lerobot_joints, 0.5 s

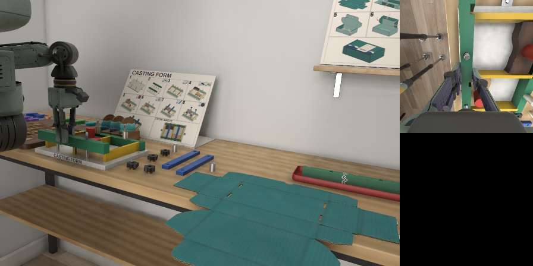R joints -87 104 60 139 -122 -98 -147, 487 62 924, 0 0 -100, 100 -1 0, 21. Torso joints 576. Base. Camera -207 -740 1173, 87 44 -22, 46 -89 6
{"j1.pos": -87.4, "j2.pos": 103.9, "j3.pos": 59.5, "j4.pos": 138.7, "j5.pos": -122.2, "j6.pos": -98.3, "j7.pos": -147.0, "grip.pos": 18, "t1.pos": 576.5, "forward.pos": 0.0, "left.pos": 0.0, "turn_left.pos": 0.0}

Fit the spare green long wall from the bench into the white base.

{"j1.pos": -87.4, "j2.pos": 101.9, "j3.pos": 64.0, "j4.pos": 141.1, "j5.pos": -117.8, "j6.pos": -96.1, "j7.pos": -147.6, "grip.pos": 0, "t1.pos": 576.5, "forward.pos": 0.0, "left.pos": -0.3, "turn_left.pos": 0.0}
